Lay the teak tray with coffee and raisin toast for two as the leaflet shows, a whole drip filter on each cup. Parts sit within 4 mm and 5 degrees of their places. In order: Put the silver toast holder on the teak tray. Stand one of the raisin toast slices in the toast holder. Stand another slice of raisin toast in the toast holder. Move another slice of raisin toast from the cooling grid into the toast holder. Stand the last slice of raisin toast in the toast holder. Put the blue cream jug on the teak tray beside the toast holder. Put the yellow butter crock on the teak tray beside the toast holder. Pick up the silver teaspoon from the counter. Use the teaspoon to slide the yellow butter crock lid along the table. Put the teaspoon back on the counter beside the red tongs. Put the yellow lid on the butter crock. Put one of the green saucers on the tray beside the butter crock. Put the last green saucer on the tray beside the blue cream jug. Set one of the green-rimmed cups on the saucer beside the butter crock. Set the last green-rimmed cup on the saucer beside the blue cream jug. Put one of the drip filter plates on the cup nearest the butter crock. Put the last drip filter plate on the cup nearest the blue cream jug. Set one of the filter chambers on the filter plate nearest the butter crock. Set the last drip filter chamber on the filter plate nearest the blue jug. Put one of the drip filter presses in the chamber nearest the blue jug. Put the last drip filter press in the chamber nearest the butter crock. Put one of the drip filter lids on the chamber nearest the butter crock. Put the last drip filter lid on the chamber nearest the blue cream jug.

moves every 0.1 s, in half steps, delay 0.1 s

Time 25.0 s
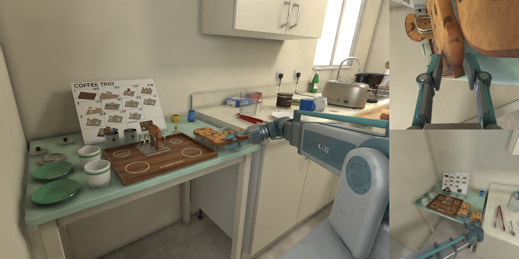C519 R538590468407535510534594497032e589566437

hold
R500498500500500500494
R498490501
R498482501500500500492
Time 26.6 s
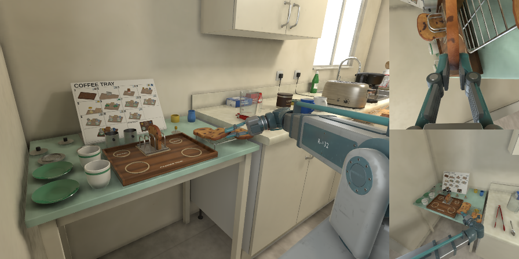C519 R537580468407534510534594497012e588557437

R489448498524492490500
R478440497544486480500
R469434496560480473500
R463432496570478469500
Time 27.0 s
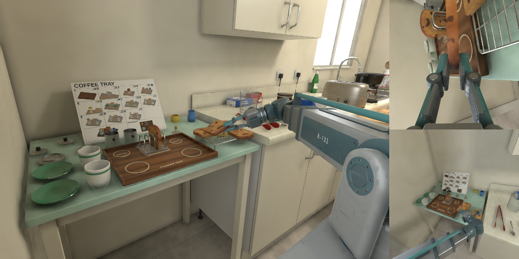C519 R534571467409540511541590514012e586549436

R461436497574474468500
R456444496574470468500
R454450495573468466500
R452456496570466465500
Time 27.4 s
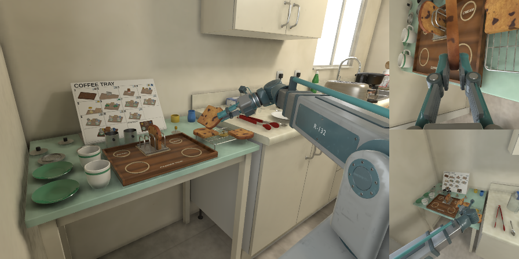C519 R528562467415550516550569552012e577535433

R449460494570464465500
R450464496570464465500
R450468496568462465500
R450472496568462464500
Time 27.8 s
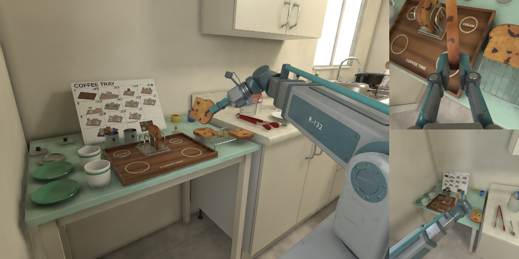C519 R518554466424560524545523586012e566524429

R447476495565460462500
R447476495565458460500
R447478495565456460500
R447480495563456461500
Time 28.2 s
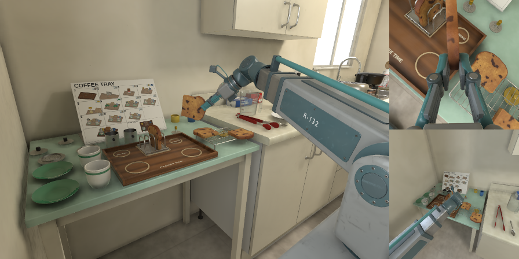C519 R509549465432567531522478595012e555518425

R447482495562456459500
R447482495560456460500
R447484495559454458500
R446486496559454456500
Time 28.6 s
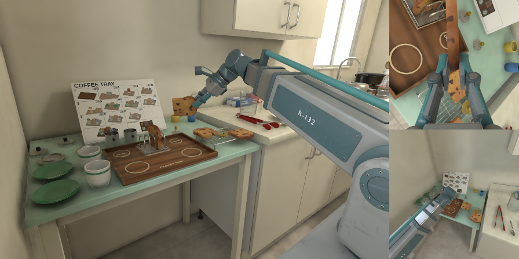C519 R500546465440570539487443581012e544513420

R443488495559452456500
R443488495556452455500
R443490495554452456500
R441490495554452454500
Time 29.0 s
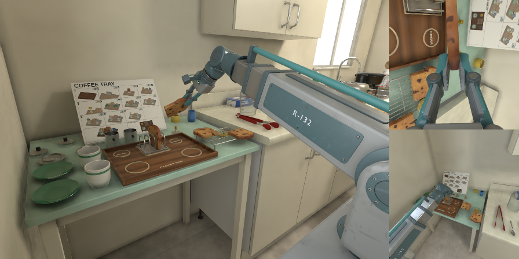C519 R490544464446570547450429549012e533511416

R439492494554452454500
R439494494553452452500
R436496493553452452500
R432496494552452450500
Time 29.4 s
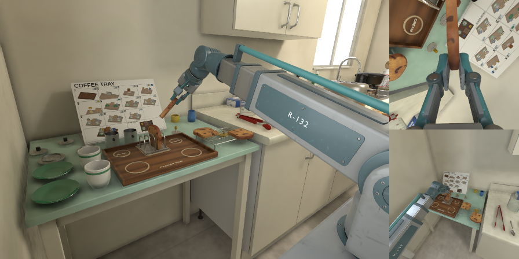C519 R480543463452569555422438508012e521510412

R428498493551450451500
R425500492550450449500
R421508492546452450500
R421512492543454453500
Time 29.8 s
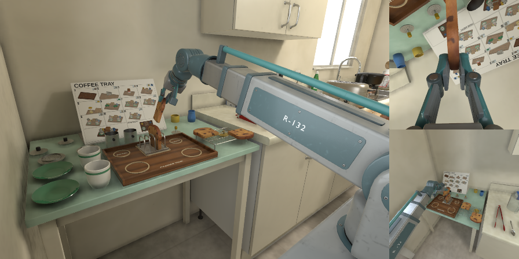C519 R467542462455565561411469468012e509511408

R430516493535462460500
R447514495525472470500
R469508496515484482500
R487504498
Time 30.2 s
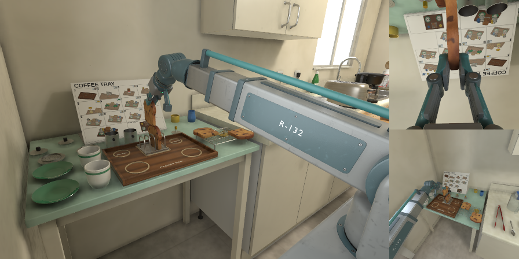C519 R456545461456563565416498446012e498514406

hold
hold
R497520499501498497500
R495540498502498495500
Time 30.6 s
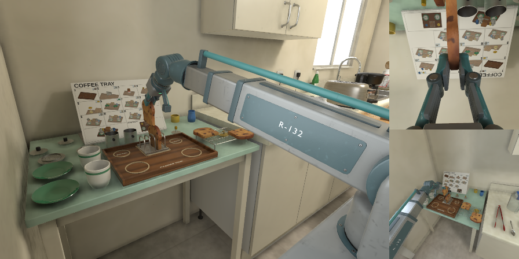C519 R455545461457563565417500444012e496515406

R495562498502498495500
R497572499
R499580498501500497500
R500582500
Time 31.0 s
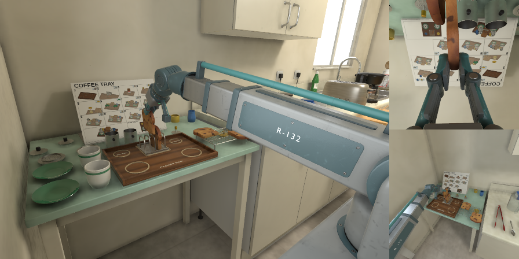C519 R454556460458563565418503443012e495522405

R499580498
R502574499
R502558499
R502540499
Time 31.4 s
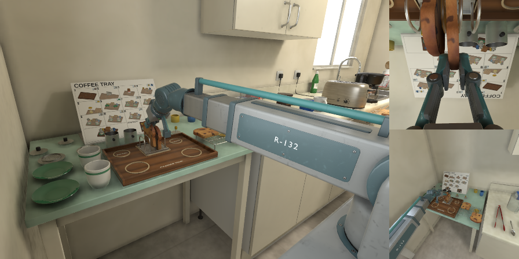C519 R454570460458563566418504443012e495534405

R500520500
hold
R500502500
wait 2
R500502500500500500505
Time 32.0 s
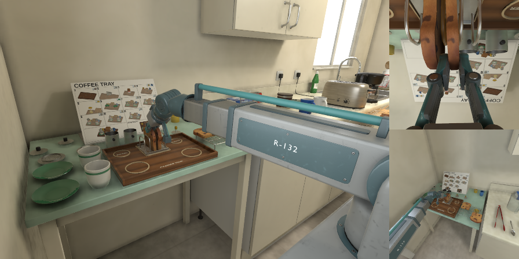C519 R454573460458563566418504443012e495538405

hold
hold
R500500500
R503488497
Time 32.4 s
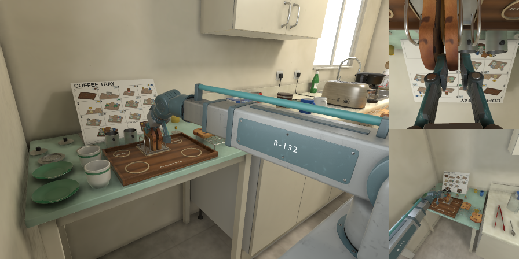C519 R454574460458563566418504443017e495538405

R509468488
R517456483
R527458486499502503500
R554466498494506508500
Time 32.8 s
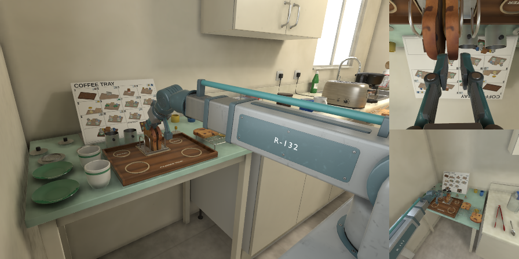C519 R456568458458563565418504443017e497535403

R592476510490512518500
R627482519484520527500
R648488522480526534500
R655494526475530538500
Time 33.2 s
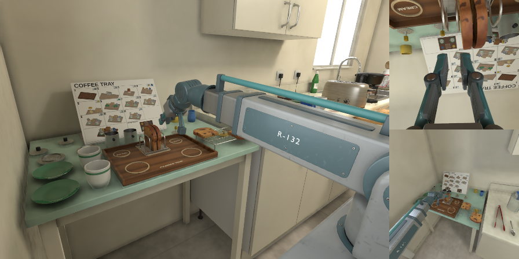C519 R473564460456562565414490451017e510531403

R659500529473532543500
R660504529470534547500
R660508529468536549500
R659510529467538550500
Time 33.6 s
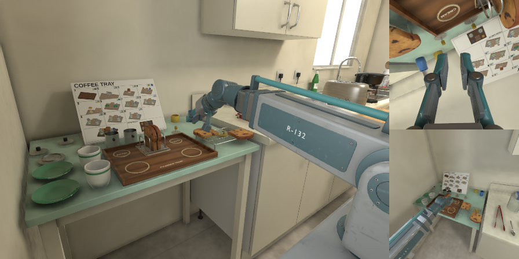C519 R500564465452561563413460472017e535532406

R659514529466538548500
R657518530466538548520
R657522530466536548500
R657526530465534546500
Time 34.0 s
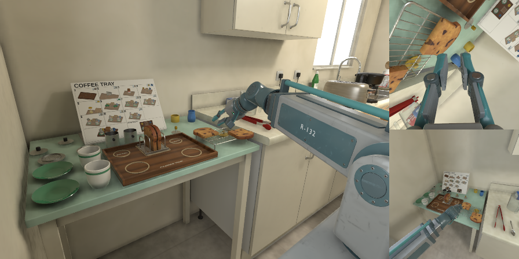C519 R528567470448559562426433501020e559535410

R657532530466532544500
R652542529469530538500
R645552528471526533500
R623554525477520525500
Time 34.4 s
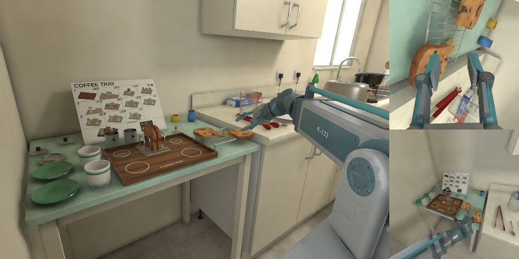C519 R555573475444556561449419528037e583540415

R593548518483514519500
R559534511489508510500
R529520505
R511508502498502501500
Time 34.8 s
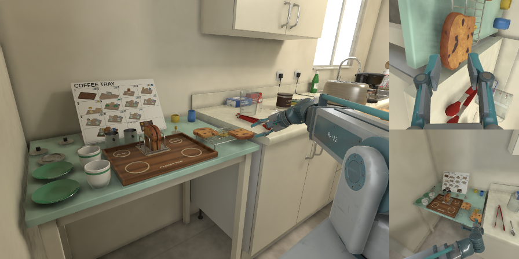C519 R571580478442556560461417540037e598547419

hold
hold
R489512510
R478526521
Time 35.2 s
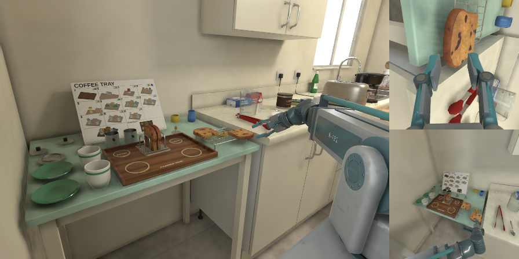C519 R571581478443556560461417540037e599548419

R468536530
R469540532
R474532528
R481524519
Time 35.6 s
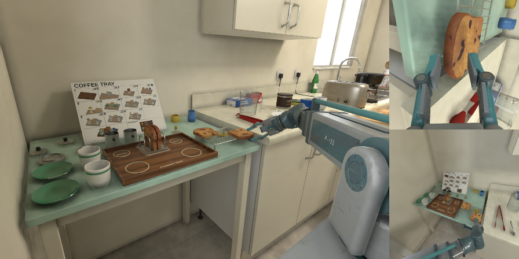C519 R567586482443556560461417540037e596552423

R489514510
hold
hold
R500500500500500500485
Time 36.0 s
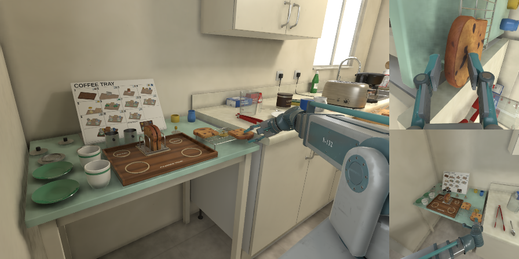C519 R564589485443556560461417540037e594555426

hold
hold
hold
hold
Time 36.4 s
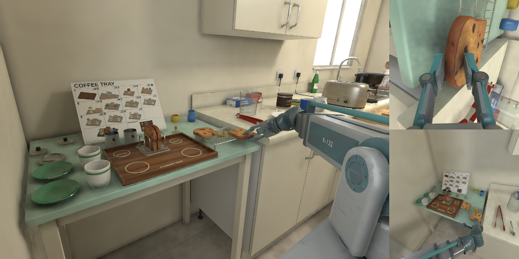C519 R564589485443556560461417540026e594555426

hold
R500498500499500498494
R501490502
R499480503500500500492
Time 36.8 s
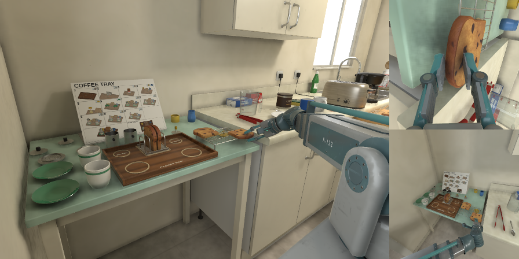C519 R564589485443556560461417540024e594555426

R497474503
R495472504
R493472505
R494472506499500498494
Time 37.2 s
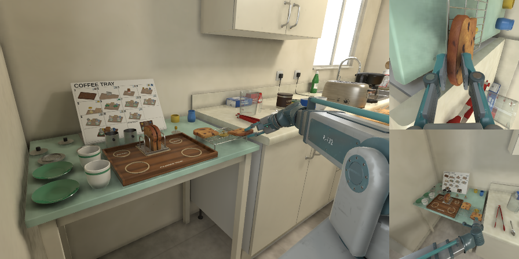C519 R564585485443555560462417540018e594551426

R494470506
R492472507
R493472509
R491472510500500500495
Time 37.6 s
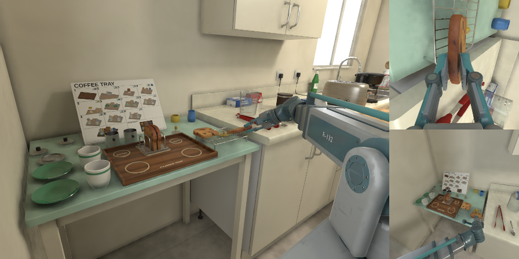C519 R563580486443556560461417540015e592547427

R491474510
R491476510
hold
R497490503500500500497
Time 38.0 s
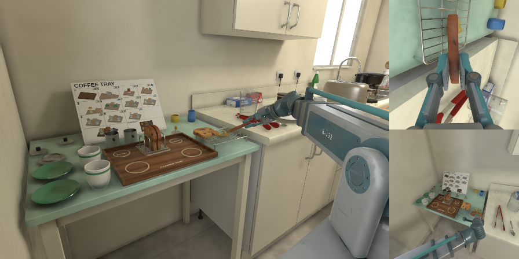C519 R561575488443556560461417540012e591543429

hold
hold
hold
R498484501
R492466501496502501500
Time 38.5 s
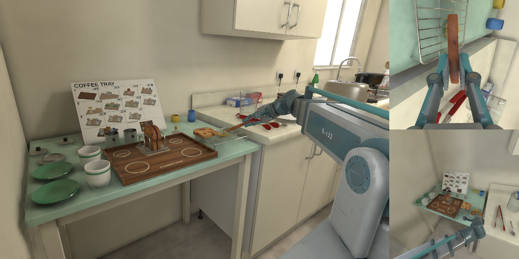C519 R561574488443556560461417540012e591542429

R471444495487508505500
R444428490475518509500
R409422481462528511500
R382424478450538513500
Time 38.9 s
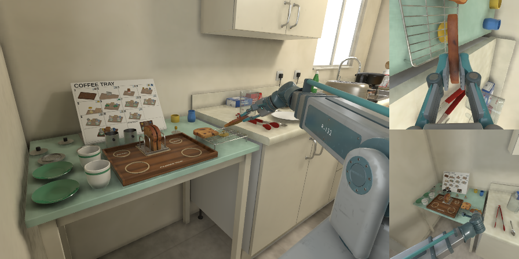C519 R557566488444559558465420548012e587534430

R366436475443548513500
R362448474439556515500
R364460474441560512500
R366466475441562512500
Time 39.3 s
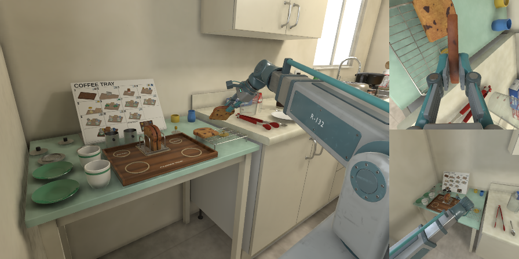C519 R535554484454573551487438577012e564518431

R368472474444566509500
R368476474445568506500
R366480473448570503500
R362482474451572500500
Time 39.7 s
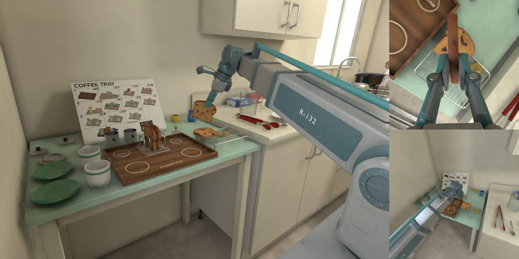C519 R514550480465585540518464592012e538507434

R357484472455574499500
R352486471458572496500
R350488472464568494500
R357490472470560493500
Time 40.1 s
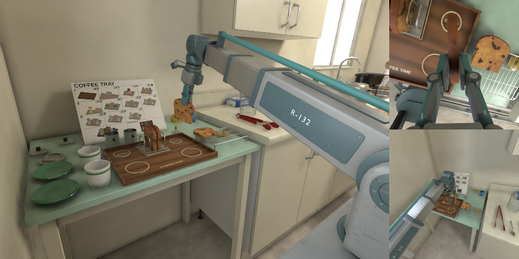C519 R490547475480594526557490582012e509499440

R382494478479544495500
R416496483486530496500
R452498491491516499500
R479500495
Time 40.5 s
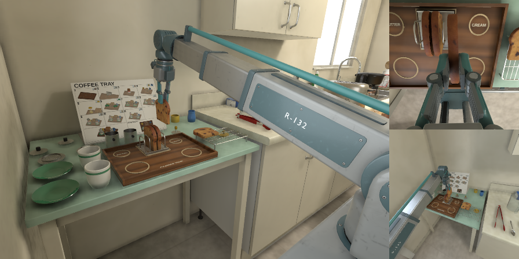C519 R465545471491599514581499558012e485496443

hold
hold
hold
hold
R503518503498500505500
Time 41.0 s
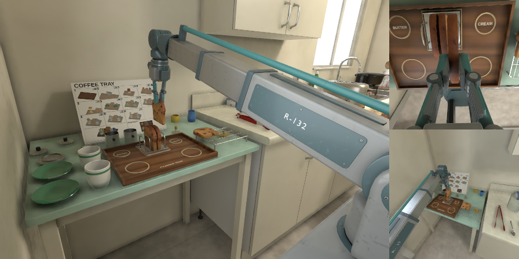C519 R463545470491599512583500555012e482496444

R503538503494500508500
R503562503
R503574501
R500580500
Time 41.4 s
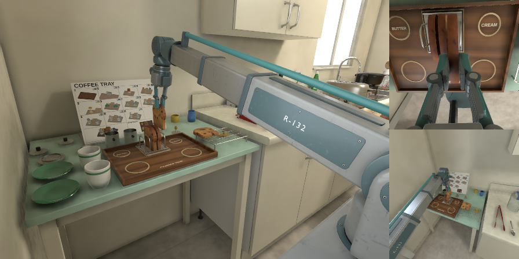C519 R463552470488599510583504555012e484501445

R500580500
R500578500
R500572500
R500558500
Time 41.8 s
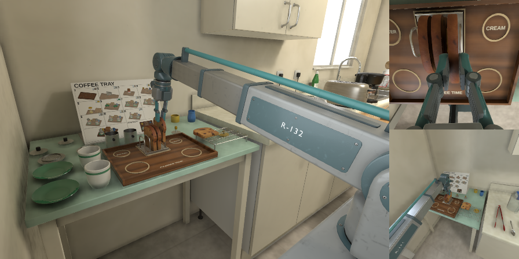C519 R463566470488599510583505555012e485513445

R500538500
R502520499
hold
R500502500
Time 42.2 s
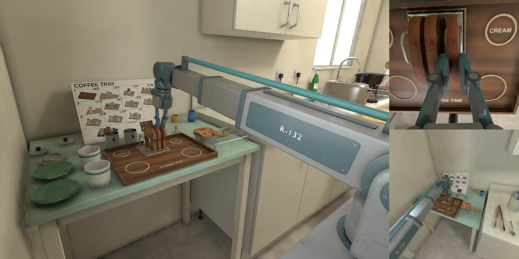C519 R463573470488599510583505555012e485520445

hold
hold
R500502500500500500504
hold
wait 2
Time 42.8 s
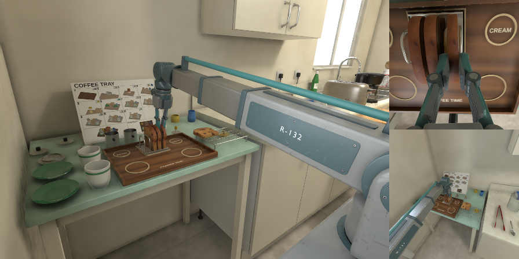C519 R463573470488599510583504555012e485520445

R499488498
R501468497
R506454500501502497500
R513452508502504495500
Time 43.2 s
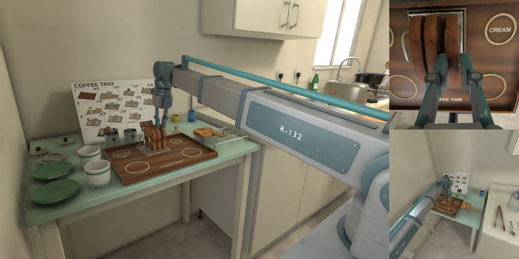C519 R463571470488599510583505555016e485518444

R530466530509510482500
R554480557514516461500
R571496577518524443500
R578510583520528431500
